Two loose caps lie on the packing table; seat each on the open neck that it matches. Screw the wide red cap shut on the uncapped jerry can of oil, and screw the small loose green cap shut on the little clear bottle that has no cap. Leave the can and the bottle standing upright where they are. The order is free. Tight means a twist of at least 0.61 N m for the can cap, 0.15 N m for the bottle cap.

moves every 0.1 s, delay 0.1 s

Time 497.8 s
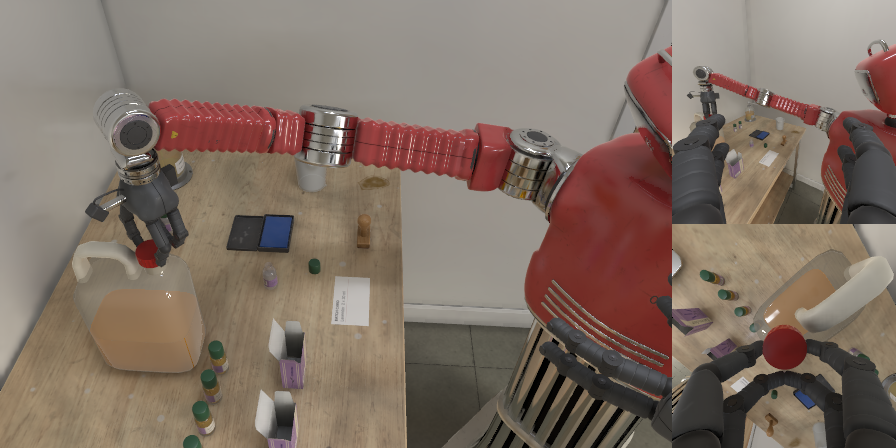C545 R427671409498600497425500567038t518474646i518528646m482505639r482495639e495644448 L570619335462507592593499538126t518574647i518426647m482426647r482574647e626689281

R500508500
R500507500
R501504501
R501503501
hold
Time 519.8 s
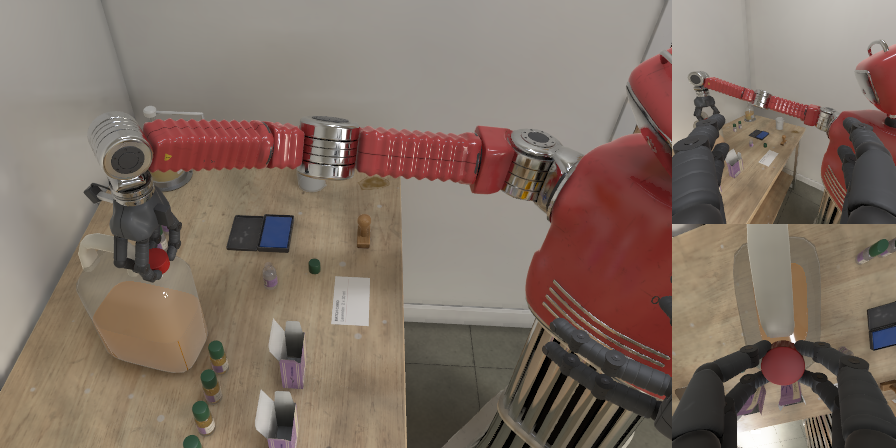C545 R423677407497600501533500595023t519479644i518519644m482520644r482478645e495645440 L571619335462506592593499538126t518574647i518426647m482426647r482574647e626690281

hold
hold
hold
R499508502501498500500
R500505501501494500500t499522490i500470484m500469484r500534483
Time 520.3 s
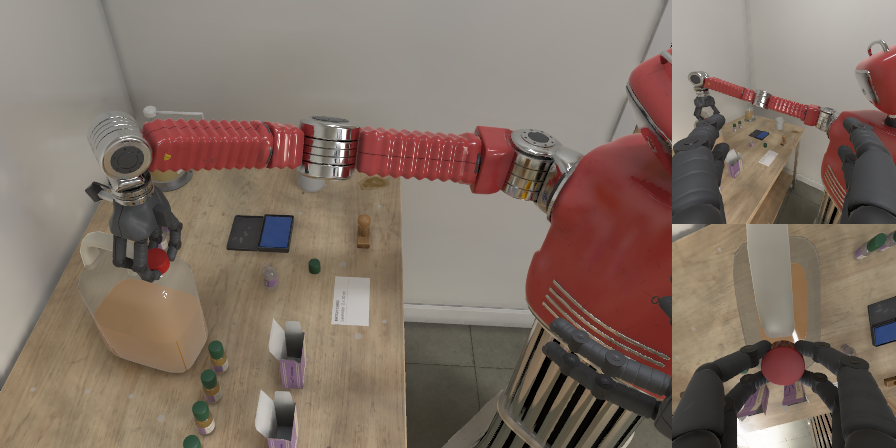C545 R423677407497600500536501593023t519479644i518519644m482520644r482478645e495645440 L571619335462507592593499538126t518574647i518426647m482426647r482574647e626690281

R500500501500496499500t500508497i500489496m500488496r500513496
R500496501t500499500i500499500m500500501r500500501
R501495501500500500500i500500501m500501500
Rt499499500i500499500r500500499
Ri500500499m500500499r500501499
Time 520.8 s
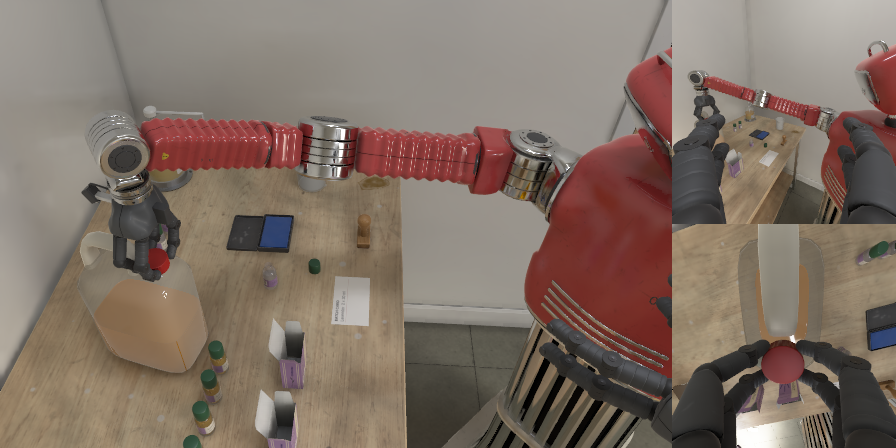C545 R423677407498600501530500595028t520477645i518521645m482522645r482476646e495644440 L570619335462507592593499538126t518574647i518426647m482426647r482574647e626690281

Rt500498500i500502499m500502500r500499499
Rt500492501i500509500m500509501r500494500
R501497501t499487501i500514501m500513501r500490500
Rt499490502i500512502r500490501
Rt499498501i500503502m500502501r500498501
